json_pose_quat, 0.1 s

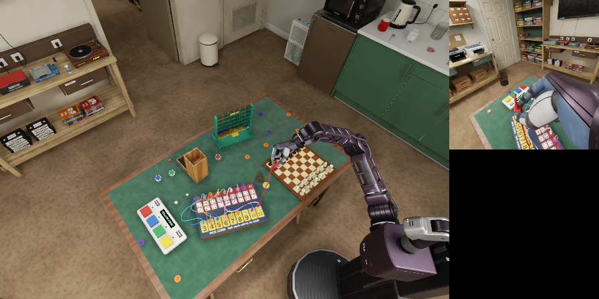R 560 -234 583, 21 70 -69, 96 -28 1, 1, tips 11 28 104, 16 47 106, 6 38 53, -8 36 47, -18 35 42. Base. Camera 683 365 1472, 9 -58 -81, -99 -15 0
{"arm": {"position": [0.560, -0.234, 0.583], "rotation": [0.235, -0.735, -0.550, -0.320], "gripper": 0.001, "thumb": [0.011, 0.028, 0.104], "index": [0.016, 0.047, 0.106], "middle": [0.006, 0.038, 0.053], "ring": [-0.008, 0.036, 0.047], "little": [-0.018, 0.035, 0.042]}, "base": [0.000, 0.000, 0.000]}

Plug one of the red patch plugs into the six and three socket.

{"arm": {"position": [0.563, -0.222, 0.531], "rotation": [0.237, -0.735, -0.549, -0.320], "gripper": 0.000, "thumb": [0.014, 0.041, 0.100], "index": [0.016, 0.032, 0.099], "middle": [0.006, 0.037, 0.053], "ring": [-0.008, 0.036, 0.046]}}
